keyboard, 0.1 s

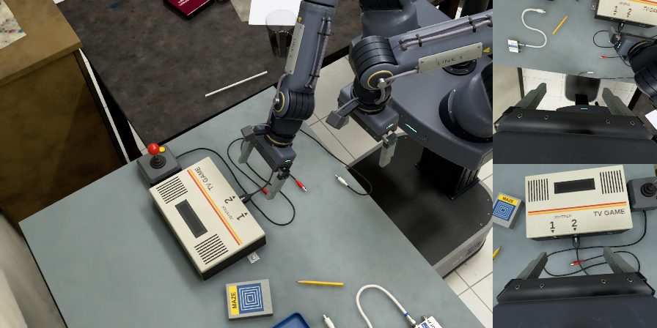R -67 1246 777, -41 88 -25, -52 0 85, 110. L 155 1021 710, 0 100 0, -58 0 82, 110. Camera 1345, -6 84 55, 100 7 0

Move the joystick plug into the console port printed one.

R> f1
